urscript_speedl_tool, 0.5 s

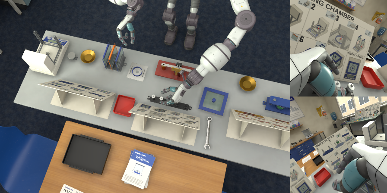R -203 1680 990, 25 58 -77, -95 -1 -32, 10, tips 21 36 154, 24 79 155, 9 55 93. L 6 1852 674, -81 57 10, 11 -3 99, 26, tips 21 -26 153, 22 -90 155, 9 -54 93. Base. Camera 1933, -6 94 34, 100 6 0

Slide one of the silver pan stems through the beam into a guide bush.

speedl(in_tool([0.000, 0.000, 0.000, 0.00, 0.00, 0.00]), a=5) # right
rq_move(233) # right
set_thumb([0.000, 0.000, 0.000]) # right
set_index([0.000, 0.000, 0.000]) # right
set_middle([0.000, 0.000, 0.000]) # right
speedl(in_tool([-0.017, 0.001, 0.011, 0.00, 0.00, 0.00]), a=5) # left
rq_move(205) # left
set_thumb([0.000, -0.006, -0.001]) # left
set_index([0.000, 0.003, 0.000]) # left
set_middle([0.000, 0.000, 0.000]) # left
set_base([0.000, 0.000, 0.000])
